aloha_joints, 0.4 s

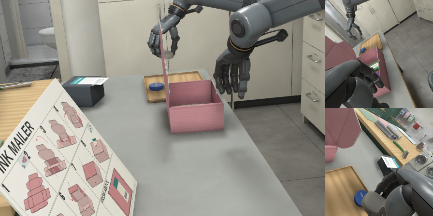R joints -1 36 1 111 47 -70 -15, 529 -337 908, 2 0 -100, 89 45 2, 36, tips 17 20 124, 26 71 124, 6 72 124, -15 69 121. L joints 16 89 -49 142 74 -35 -19, 359 170 917, 0 0 -100, -28 96 0, 31, tips 17 -23 124, 26 -71 124, 6 -71 124, -15 -71 121. Torso joints 726. Base. Camera 555 1355 1321, 0 -94 -35, -100 3 -7
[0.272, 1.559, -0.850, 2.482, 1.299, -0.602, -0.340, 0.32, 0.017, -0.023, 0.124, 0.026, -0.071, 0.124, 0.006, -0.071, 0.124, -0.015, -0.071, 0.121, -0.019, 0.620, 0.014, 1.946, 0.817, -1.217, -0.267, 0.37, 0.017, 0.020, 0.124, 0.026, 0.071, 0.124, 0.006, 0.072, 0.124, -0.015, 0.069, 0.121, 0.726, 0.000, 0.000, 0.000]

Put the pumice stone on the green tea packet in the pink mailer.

[0.271, 1.559, -0.850, 2.483, 1.297, -0.602, -0.339, 0.32, 0.017, -0.023, 0.124, 0.025, -0.071, 0.124, 0.006, -0.071, 0.124, -0.014, -0.071, 0.121, -0.079, 0.674, -0.043, 2.066, 1.044, -1.283, -0.549, 0.22, 0.020, 0.053, 0.113, 0.024, 0.053, 0.119, 0.006, 0.062, 0.121, -0.015, 0.065, 0.120, 0.726, 0.000, 0.000, 0.000]
